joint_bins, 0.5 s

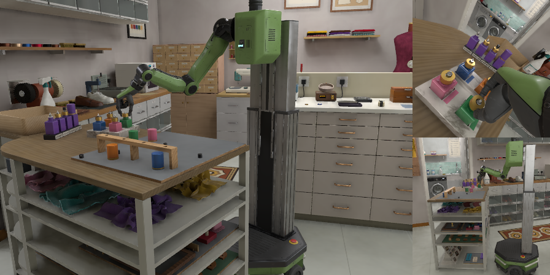R joints 18 29 94 -88 50, 542 -411 977, 1 1 -100, 60 -80 0, 12, tips 14 28 125, 17 65 126, 7 45 70, -10 42 62. Torso joints 825. Base. Camera 1475 1056 1260, -69 -68 -24, -70 72 -2

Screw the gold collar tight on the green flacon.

128 128 128 128 128 54 120 112 131 130 144 131 128 128 128 128 128 128 128 128 128 128
